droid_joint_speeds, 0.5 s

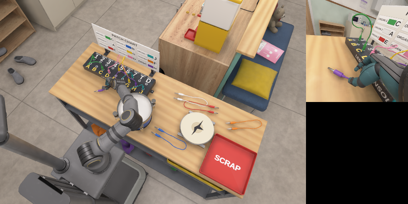R joints 33 67 66 98 -39 24 2, 492 253 48, -30 36 -88, 77 64 0, 13, tips 13 21 105, 13 58 105, 5 37 62. Torso joints 580. Base. Camera 9 -381 1259, 39 22 -89, 49 -87 0

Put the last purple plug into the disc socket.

[-0.18, -0.23, -0.19, 0.15, -0.05, -0.25, 0.24, 0.84, 0.000, 0.000, 0.000, 0.000, 0.000, 0.000, 0.000, 0.000, 0.000, 0.000, 0.000, 0.000, 0.000]
